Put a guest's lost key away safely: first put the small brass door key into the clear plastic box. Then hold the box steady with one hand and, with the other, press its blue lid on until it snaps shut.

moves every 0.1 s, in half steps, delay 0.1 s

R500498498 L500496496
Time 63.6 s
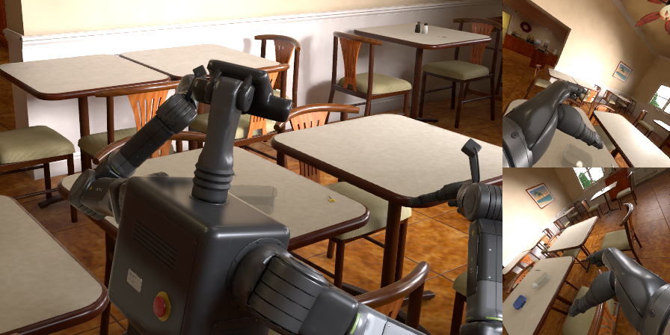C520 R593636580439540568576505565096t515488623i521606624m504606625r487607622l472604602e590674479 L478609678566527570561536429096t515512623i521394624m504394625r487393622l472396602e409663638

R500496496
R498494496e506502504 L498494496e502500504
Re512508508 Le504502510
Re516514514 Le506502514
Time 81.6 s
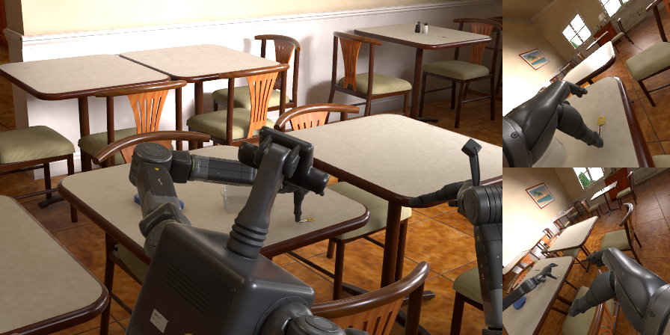C520 R593636580439540568576505565096t515488623i521606624m504606625r487607622l472604602e607685493 L543697711528590534443544431096t515511623i524398626m506395625r490460566l479461560e439651657

hold
hold
L500496498498496500500t500490501i500503500m500506500
L500496498496488500500t500484501i500509500m500511500
L502496500492478500500t500485501m500512500
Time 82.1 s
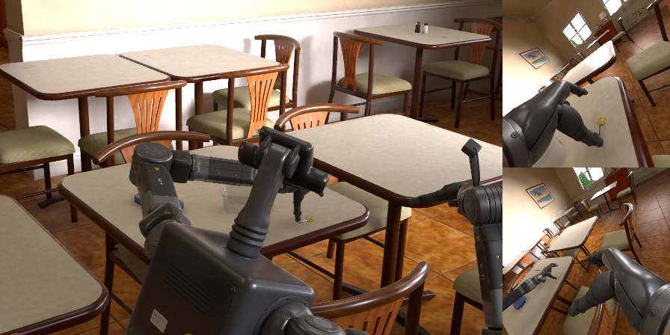C520 R593636580439540568576505565096t515488623i521606624m504606625r487607622l472604602e607685493 L543697711527590534446543428086t515503624i523404627m506400625r490460566l479461560e440651657

L502496500488470502500t500487500i500505498m500512500
L504496500486466502500t500487500i500506499m500512500
L504496500486464502500t500486500i500510500m500512500
L502496500486462500500t500488500i500512500m500512500
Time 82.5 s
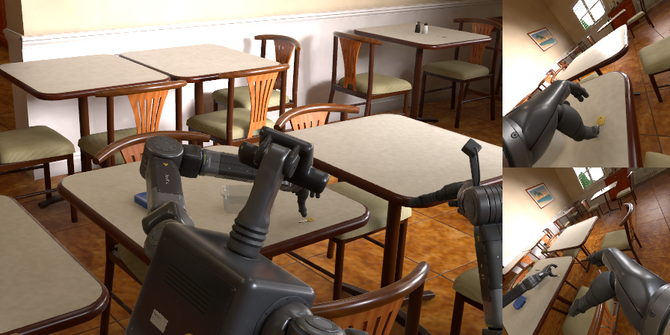C520 R593636580439540568576505565096t515488623i521606624m504606625r487607622l472604602e607685493 L543697711519593530463535414057t515486624i523413626m506415625r490460566l479461560e448646658

L502496502486460500500t500492500i500511500m500512500
L504496502486462502500t500499500i500511500m500507500
L504494502486462502500t500499500i500505500m500505500
L502494500486462502500t500502500i500501500m500501500
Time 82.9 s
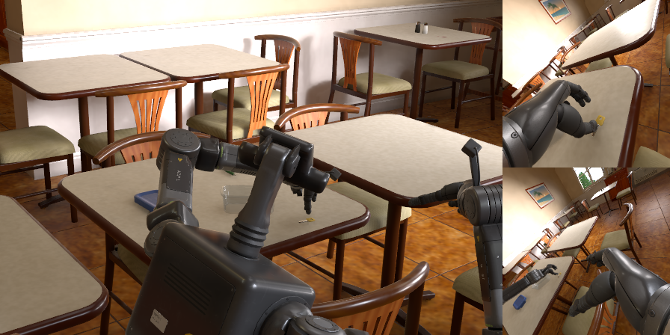C520 R593636580439540568576505565096t515488623i521606624m504606625r487607622l472604602e607685493 L544697712510596524488526404038t515480624i523427626m506426625r490460566l479461560e459642658

L502496502486462500500t500493499i500503499m500504499r500500499l500500499
L504496502486462500500t500499500i500502500m501502500r500500501
L502496502486462500500t500495499i500503499m500503499r500499500
L502496502486462502500t501488498i500507499m500506499r500499498l501499498
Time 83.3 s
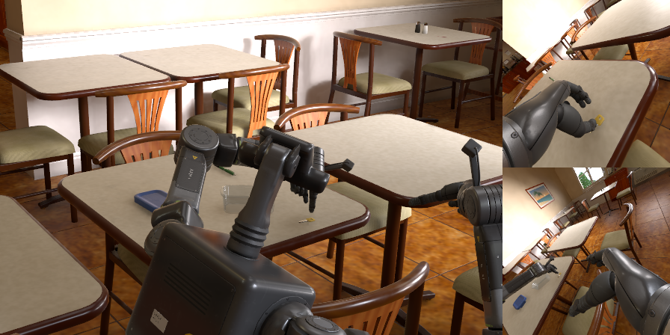C520 R593636580439540568576505565096t515488623i521606624m504606625r487607622l472604602e607685493 L544697712504599516515515402033t515477624i523429625m506429625r490460566l478461559e470639657

L502496502486462502500t500501500i501500500m500499500r501500500l501500500
L502496502486462502500i500498501r500501501
L502496502486462500500
L500498502488466500500l500500501
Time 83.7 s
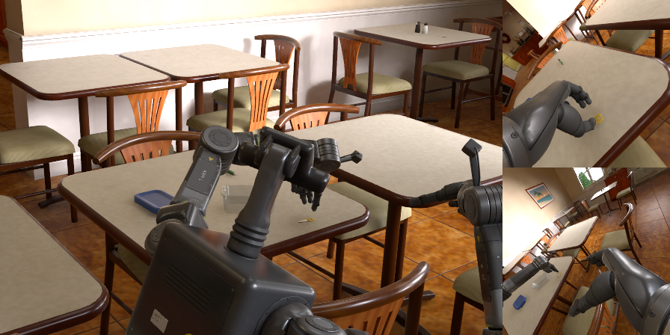C520 R593636580439540568576505565096t515488623i521606624m504606625r487607622l472604602e607685493 L545697713500600506541506409033t515476624i524429625m506429625r490460566l479461559e482640655

L500498502488472500500
L500496500492480500500
L500496498496486500500
hold
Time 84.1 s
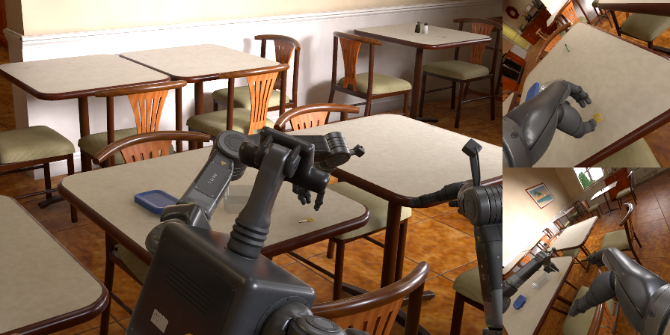C520 R593636580439540568576505565096t515488623i521606624m504606625r487607622l472604602e607685493 L545697713499600500555500416034t515477624i523429626m506429625r490460566l479461560e489642653

hold
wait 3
L498496500
hold
hold
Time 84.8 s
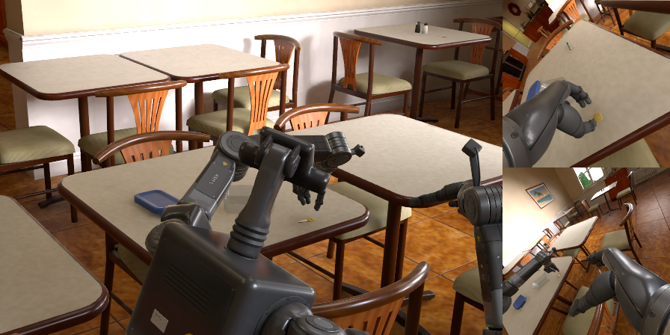C520 R593636580439540568576505565096t515488623i521606624m504606625r487607622l472604602e607685493 L545697713499600500555501417034t515477624i523429626m506429625r490460566l479461560e489642653

L498498498
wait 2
L498500498
L498504496
L496508496
L496508496
